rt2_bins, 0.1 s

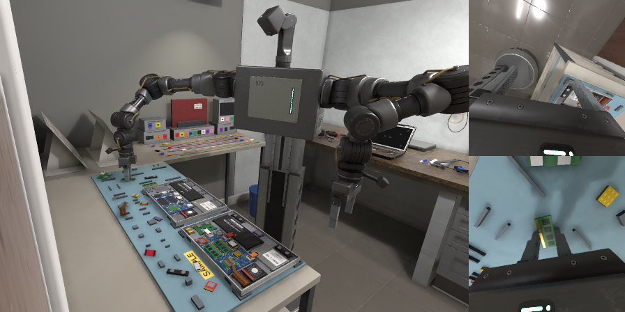R 326 -643 23, 0 0 -100, -83 -56 0, 29. L 397 338 159, 0 0 -100, 97 -26 0, 110. Base. Camera 1182 363 570, -85 -42 -32, -46 89 5

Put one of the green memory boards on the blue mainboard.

0 128 129 135 128 128 130 212 128 128 128 128 128 128 0 128 128 128
